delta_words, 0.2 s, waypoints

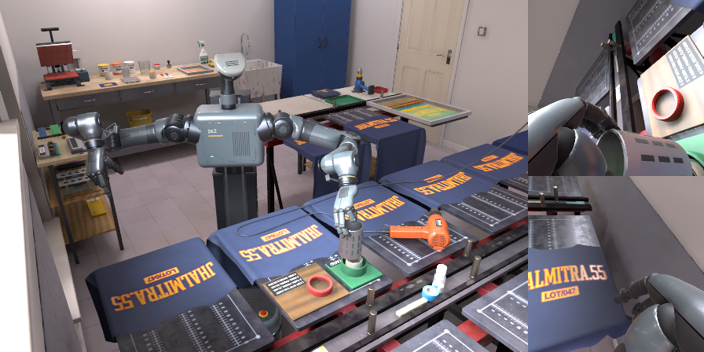R -552 636 1270, 32 92 24, -19 31 -93, 71, tips 17 -13 122, 29 105 124, 6 44 75, -13 40 67. L 271 746 1126, 36 91 -22, 53 -1 85, 67, tips 16 -7 124, 27 -89 125, 6 -90 124, -13 -42 56. Base. Camera 937, -1 44 90, 100 2 0

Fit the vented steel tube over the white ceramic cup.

R right 0 open 1t500500500i500500500m500501500r500500500 L right 20 up 1 away 3 tipaway 0 close 15t504454489i498524498m500523495r500500500 B500500500
